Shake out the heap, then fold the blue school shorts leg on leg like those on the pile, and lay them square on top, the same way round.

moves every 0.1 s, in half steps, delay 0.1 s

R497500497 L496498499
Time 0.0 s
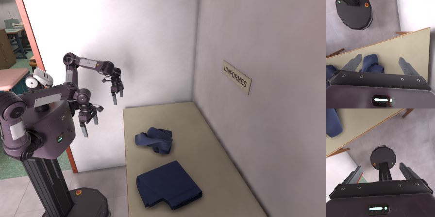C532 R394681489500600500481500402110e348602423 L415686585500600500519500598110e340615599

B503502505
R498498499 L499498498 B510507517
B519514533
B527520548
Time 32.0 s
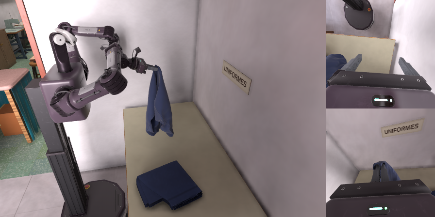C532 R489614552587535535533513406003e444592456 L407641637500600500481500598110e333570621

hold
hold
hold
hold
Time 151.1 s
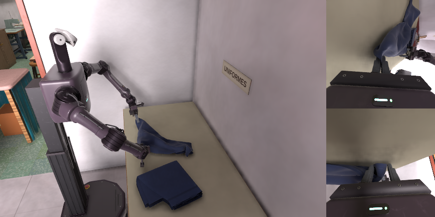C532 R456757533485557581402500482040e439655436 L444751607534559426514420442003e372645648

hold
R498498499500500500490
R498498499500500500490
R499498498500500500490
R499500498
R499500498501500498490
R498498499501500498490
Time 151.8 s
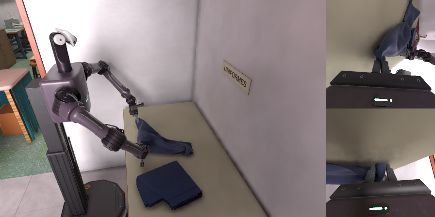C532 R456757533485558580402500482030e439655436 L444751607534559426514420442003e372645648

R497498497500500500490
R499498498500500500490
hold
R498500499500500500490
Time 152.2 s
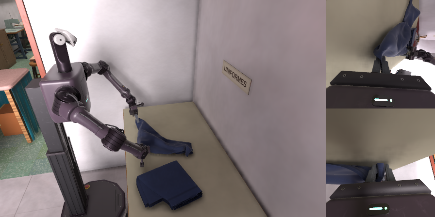C532 R456757533485558580402500482020e439655436 L444751607534559426514420442003e372645648

R498500499500500500490
R499498498502500501490
R499498498
R499500498500500500495
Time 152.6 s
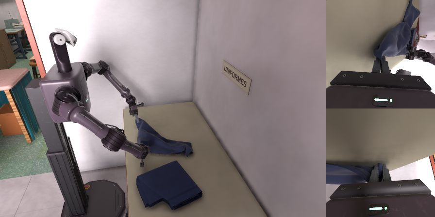C532 R456757533485557581402500482010e439656436 L444751607534559426514420442003e372645648

R499498498500500500495
R499498498500500500495
hold
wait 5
R500490500500504506500 L501490498499498502500
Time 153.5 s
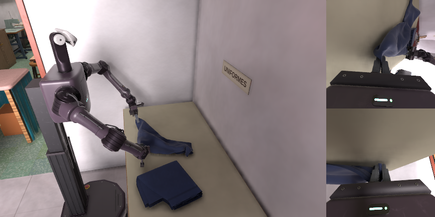C532 R456757533485557581402500482008e439656436 L444751607534559426514420442003e372645648

R502478501501508513500 L502480499497498503500
R504468499499512518500 L504472499495496503500
R504460501499516525500 L504466499495496505500
R506454502501518527500 L506460500492496506500
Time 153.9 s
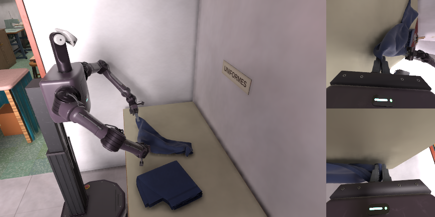C532 R456753534485556581401491487008e439654434 L445748607534558426516419444003e371644649

R508452502500520529500 L508456502492494506500
R510450503500520531500 L506456500492494508500
R508450502500520531500 L508456500492494508500
R508450502500520531500 L508454500492494506500
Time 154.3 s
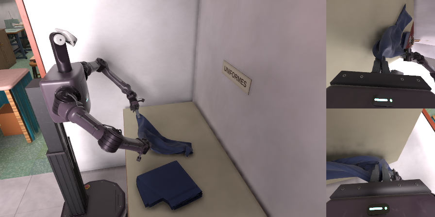C532 R458743535485553583405469502007e438651430 L447739607534555424523416450003e368640650

R510450503502520532500 L508454502492494506500
R510450503502520532500 L508454500492494506500
R510450503500520531500 L508454500492494506500
R510448503500520531500 L508454500492496506500
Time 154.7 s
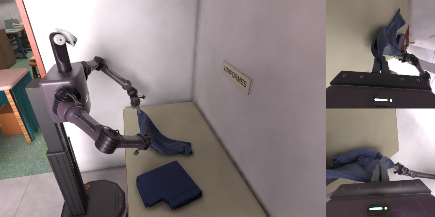C532 R461732536486549586417447516004e436649425 L449729608535552422529415456003e365637651

R510450503500520529500 L510454501492496506500
R510450503500520529500 L510454501492494508500
R510450501500520531500 L510452501490494507500
R510450501500520531500 L508452500492494506500
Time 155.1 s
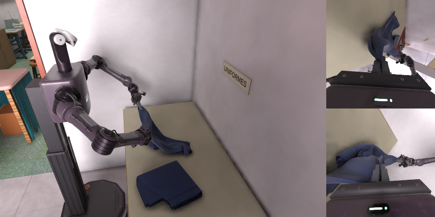C532 R464720537488546588438428530004e433646420 L452718608536548420536414464003e362634652

R510450503500520531500e496486491 L510454501492494506500
R510448503502520532500 L510452501492494506500
R512448501502520530500 L510452503492494506500
R510450501500518531500 L510450501492494506500
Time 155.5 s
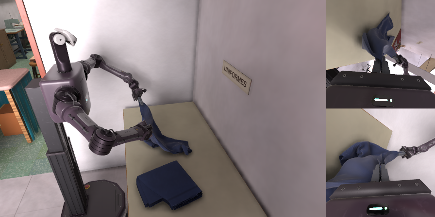C532 R467708538491543590462415537004e431644418 L455708609537545419542414471003e360632652

R512450501500518531500 L510450501492494508500
R510448501502518532500 L510450501489494511500
R510448501501516534500 L508452500487492517500
R510448503503514534500 L510450501486492519500
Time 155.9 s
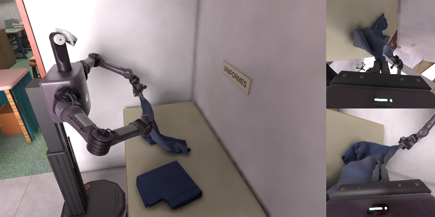C532 R469698538493541591490409541004e430642416 L457698609537542417550416480003e358631652

R510448503503512534500 L510450501484492518500
R510448501503512534500 L510450501484492520500
R512448501503514534500 L510450501486492521500
R510448501505514535500 L511448499486492521500
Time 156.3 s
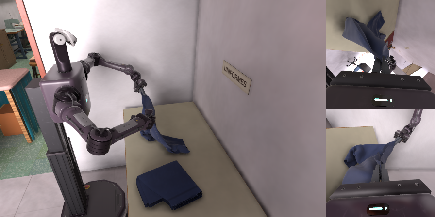C532 R472686539492538592518410538004e430641415 L460687610536538415564423493003e359630652

R510448501503512534500 L512448501486490521500
R512448501503512534500 L510448501486492521500
R512446501503512534500e507490504 L510448501486492521500
R512448501503514534500 L512448501486492519500
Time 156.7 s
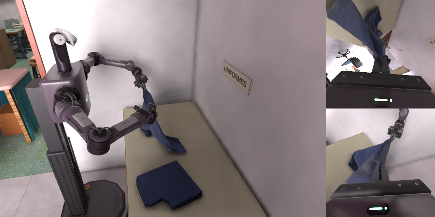C532 R475676540492534594542416534004e430640415 L462677610536535414574433504003e359629653

R512446501503514534500 L512448501486492521500
R512446501505512535500 L513446499484490520500e509492498
R512446501505512535500 L513446499486490519500
R512448501503514534500 L512446501486492521500
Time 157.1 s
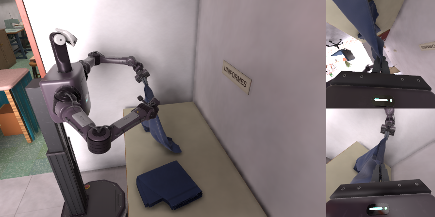C532 R478665541493529595566430527004e431639415 L466666611537531412583447516003e360628653

R512448501503514534500 L512446501484492520500
R515448500503512534500 L512446501486492521500
R515446500503512534500 L513446499486492521500
R514444502503514534500 L515444500486490521500
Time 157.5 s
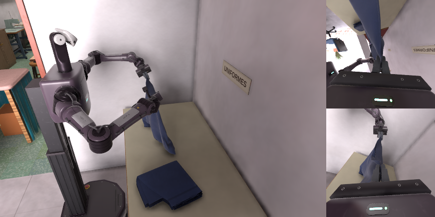C532 R482652542495525597586452516004e432638417 L470653612538527411590466528003e362627652

R515446500503514534500 L514444502486490519500
R513446499503512534500 L512444501486492519500
R513448499503512534500 L513444499484492520500
R515452500503512532500e513490512 L515448500486492519500
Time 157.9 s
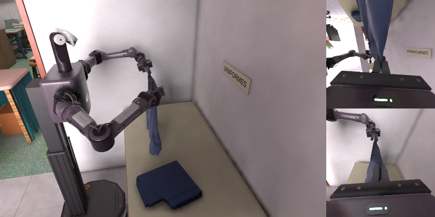C532 R485642542498522597596474508004e433638418 L473643613540524411591481536003e364626652

R512456501502512530500 L512454501487492517500
R508462500502510523500 L508460500490494514500
R505472497501506517500 L504470499493496510500
R503484497502504509500 L501482498
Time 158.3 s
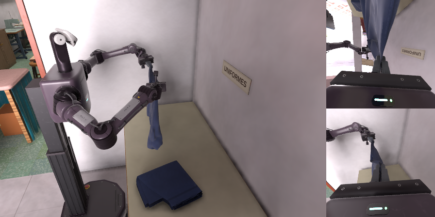C532 R488633543502521598600496499004e435636419 L476633614541521411591497542003e367626652

hold
L497498495
hold
hold
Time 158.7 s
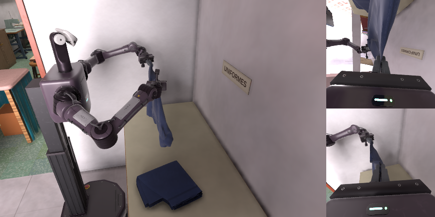C532 R489631543503520598600500497004e435636420 L476631614542520411590500543003e368625652

hold
R497498495
R495498495 L497498495
hold
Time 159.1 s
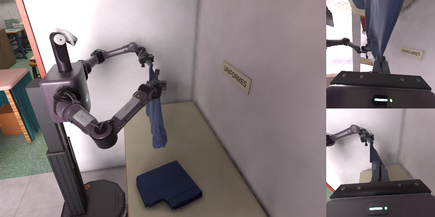C532 R489631543503520598600500497004e435636419 L476631614542520411590500543003e368625652

R497498495
hold
hold
hold
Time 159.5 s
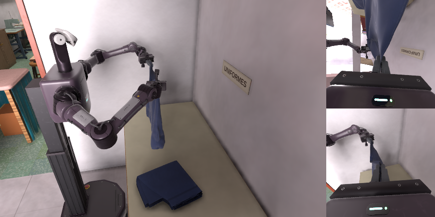C532 R489631543503520598600500497004e435636419 L476631613542520411590500543003e368625652

hold
hold
hold
hold
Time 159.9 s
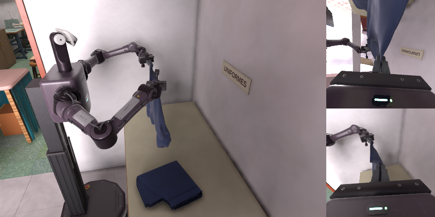C532 R489631543503520598600500497004e435636419 L477631613542520411590500543003e368625652

R497496495 L496496499
R500494492 L496494501
R501492490 L495494503
R499492487 L495492503
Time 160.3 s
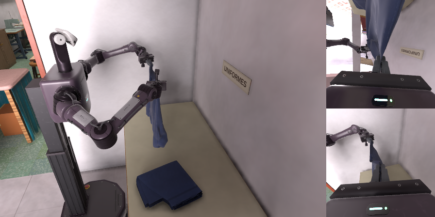C532 R489630542503520598600500497004e435636419 L476630614542520411590500543003e368625652

R500490485 L495490505499498502500
R500490485500498500500 L495490505
R501492490 L495490505
R500494492 L497494503
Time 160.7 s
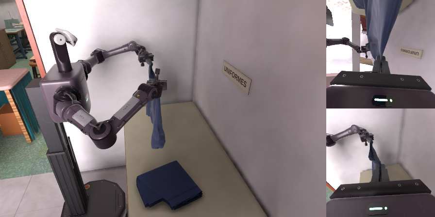C532 R489629540502520598600500498004e434635419 L476629615542520412590501543003e368625652

hold
L496498499
hold
hold
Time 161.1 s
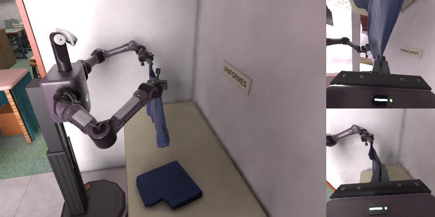C532 R490628540502520598600500498004e434635419 L476629616542520412590501543003e368624652

hold
L496498499
hold
hold
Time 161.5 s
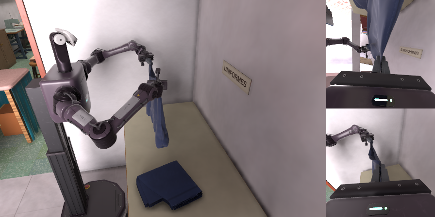C532 R490628540502520598600500498004e434635419 L476628616542520412590501543003e368624652

hold
hold
R498432493 L496430499
R504392495 L500390500e533456493
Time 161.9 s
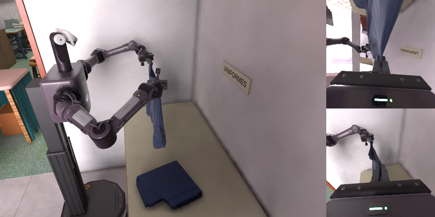C532 R490628540502520598600500498004e434635419 L476628616542520412590501543003e368624652

R523508498e514494516 L520508502e531488494
R543654504e501546511 L542652506e531538494
R521574500e501522504 L522572504e513522497
R477384494e504460499 L476384495e494466500
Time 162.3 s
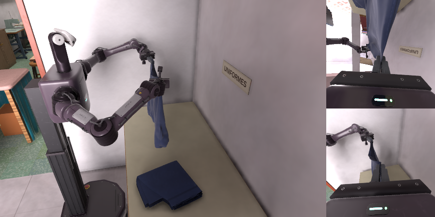C532 R494632540502520598600500498004e437635421 L480631617542520412590500543003e374624651

R466396488 L462400494
R498578493 L497578497
R523620498 L524616503
R507464498 L504462501
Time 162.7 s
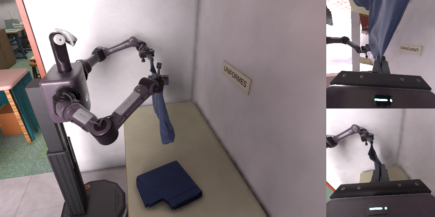C532 R492631540502521598600500498004e436636421 L479631617542521412590501543003e373624651

R479374492 L476374495
R490502493e500496500 L487502496502500499500
R521644498e500546508 L521642500
R534594503e506530516 L534590505
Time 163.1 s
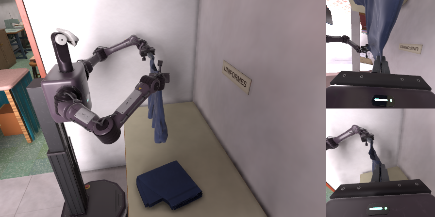C532 R493622540502520598600499498004e437632421 L479623617542521412590500543003e373621651

R524476503e513482514 L522472504
R503446497e510476509 L500444500
R490476491
R490494493
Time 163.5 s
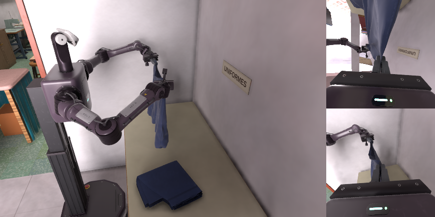C532 R498629541502520598600500498004e438634423 L484629618542520412590501543003e376622650

hold
hold
L502502499
hold
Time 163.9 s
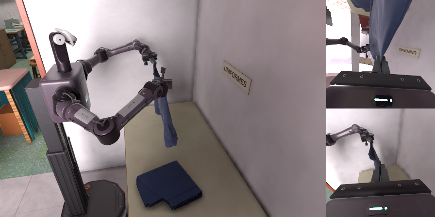C532 R497628541502520598600500498004e438634423 L483628618542520412590500543003e376622650

hold
hold
hold
hold
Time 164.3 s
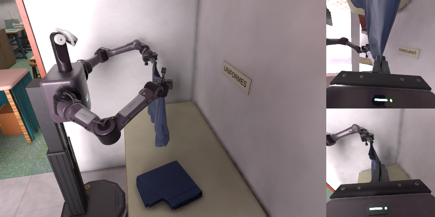C532 R497628541502520598600500498004e438634423 L483628618542520412590501543003e376622650

hold
hold
hold
hold
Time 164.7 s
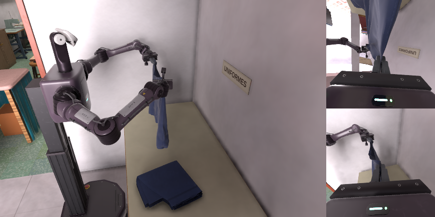C532 R497628541502520598600500498004e438634423 L483628618542520412590501543003e376622650

hold
hold
hold
hold
